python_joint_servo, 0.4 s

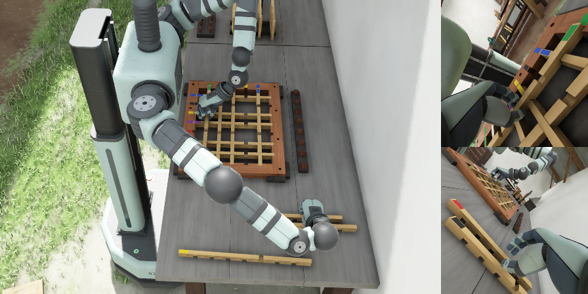R joints 96 48 29 47 -47 -80 -81, 515 -350 55, -1 27 -96, 0 96 27, 17, tips 13 24 104, 20 54 105, 5 55 106, -8 34 55. L joints 122 11 41 132 18 -35 -158, 209 65 34, -4 -15 -99, 100 1 -4, 7, tips 12 -31 103, 19 -50 105, 5 -50 105, -8 -36 47. Torso joints 637. Base. Camera 292 -1046 1160, -2 65 -76, 100 4 1
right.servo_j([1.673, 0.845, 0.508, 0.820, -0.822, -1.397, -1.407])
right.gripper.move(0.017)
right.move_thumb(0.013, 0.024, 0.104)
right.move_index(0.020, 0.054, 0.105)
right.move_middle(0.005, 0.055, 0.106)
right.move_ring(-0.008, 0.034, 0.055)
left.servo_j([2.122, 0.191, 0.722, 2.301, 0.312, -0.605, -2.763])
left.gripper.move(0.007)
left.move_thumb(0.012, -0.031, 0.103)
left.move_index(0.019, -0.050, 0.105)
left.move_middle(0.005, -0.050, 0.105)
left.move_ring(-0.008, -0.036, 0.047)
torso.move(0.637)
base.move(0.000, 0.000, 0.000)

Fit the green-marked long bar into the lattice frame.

right.servo_j([1.674, 0.845, 0.505, 0.821, -0.824, -1.395, -1.407])
right.move_thumb(0.012, 0.025, 0.104)
right.move_middle(0.005, 0.054, 0.106)
right.move_ring(-0.008, 0.034, 0.056)
left.servo_j([2.101, 0.182, 0.707, 2.293, 0.310, -0.587, -2.778])
left.gripper.move(0.000)
left.move_thumb(0.016, -0.049, 0.096)
left.move_index(0.018, -0.040, 0.102)
left.move_middle(0.004, -0.040, 0.100)
